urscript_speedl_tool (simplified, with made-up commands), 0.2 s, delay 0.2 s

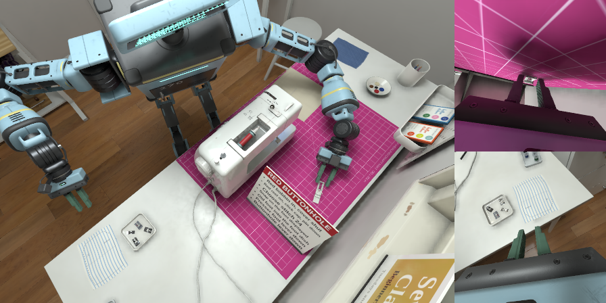R -508 790 170, 27 76 -59, -90 -1 -43, 21. L 341 878 276, -33 60 -73, 91 0 -41, 27. Base. Camera 896, -2 91 42, 100 3 0

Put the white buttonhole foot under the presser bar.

right: speedl(in_tool([0.000, 0.000, 0.000, 0.00, 0.00, 0.00]), a=5)
right: rq_move(207)
left: speedl(in_tool([0.000, 0.000, 0.000, 0.01, -0.01, -0.01]), a=5)
left: rq_move(192)
set_base([0.000, 0.000, 0.00])
